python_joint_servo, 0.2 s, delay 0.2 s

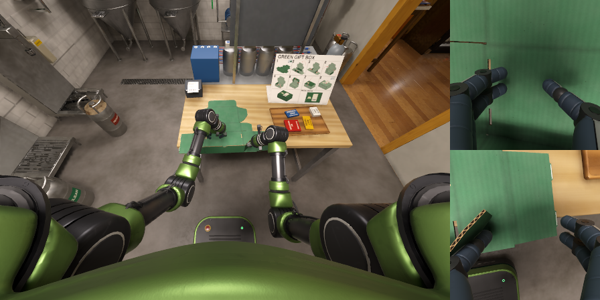R joints 0 3 110 27 -94 86, 554 -203 45, 38 -23 -90, 0 -97 24, 87, tips 0 -52 146, 12 53 146, -12 53 146. L joints -15 22 83 26 -86 102, 628 55 26, 22 17 -96, 0 -98 -18, 45, tips 0 32 146, 12 -31 147, -12 -31 147. Torso joints 593. Base. Camera 97 -1 782, 50 0 -87, -1 -100 0
right.servo_j([0.000, 0.058, 1.916, 0.467, -1.634, 1.500])
right.gripper.move(0.087)
right.move_thumb(0.000, -0.052, 0.146)
right.move_index(0.012, 0.053, 0.146)
right.move_middle(-0.012, 0.053, 0.146)
left.servo_j([-0.263, 0.383, 1.446, 0.455, -1.500, 1.782])
left.gripper.move(0.045)
left.move_thumb(0.000, 0.032, 0.146)
left.move_index(0.012, -0.031, 0.147)
left.move_middle(-0.012, -0.031, 0.147)
torso.move(0.593)
base.move(0.000, 0.000, 0.000)

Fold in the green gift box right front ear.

right.servo_j([-0.140, 0.250, 1.718, 0.439, -1.752, 1.768])
right.gripper.move(0.091)
right.move_thumb(0.000, -0.056, 0.145)
left.servo_j([-0.270, 0.382, 1.421, 0.438, -1.492, 1.779])
left.gripper.move(0.057)
left.move_thumb(0.000, 0.044, 0.148)
left.move_index(0.012, -0.030, 0.147)
left.move_middle(-0.012, -0.030, 0.147)
